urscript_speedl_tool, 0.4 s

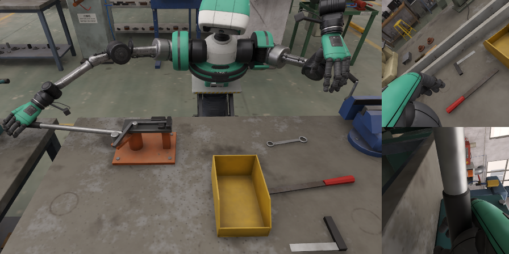R -721 658 764, -71 69 -15, -2 -23 -97, 21, tips 15 29 124, 21 65 125, 4 65 125, -12 65 122, -27 68 109. L 422 381 709, 0 100 -1, -2 1 100, 96, tips 15 12 123, 21 -106 124, 4 -106 125, -13 -107 122, -28 -104 102. Camera 707, 0 64 77, 100 0 0

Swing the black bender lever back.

speedl(in_tool([0.000, 0.001, 0.000, 0.00, 0.00, 0.00]), a=5) # right
rq_move(240) # right
set_thumb([0.000, 0.000, 0.000]) # right
set_index([0.000, 0.000, 0.000]) # right
set_middle([0.000, 0.000, 0.000]) # right
set_ring([0.000, 0.000, 0.000]) # right
set_little([0.000, 0.000, 0.000]) # right
speedl(in_tool([0.000, 0.000, 0.000, 0.00, 0.00, 0.00]), a=5) # left
rq_move(0) # left
set_thumb([0.000, 0.000, 0.000]) # left
set_index([0.000, 0.000, 0.000]) # left
set_middle([0.000, 0.000, 0.000]) # left
set_ring([0.000, 0.000, 0.000]) # left
set_little([0.000, 0.000, 0.000]) # left
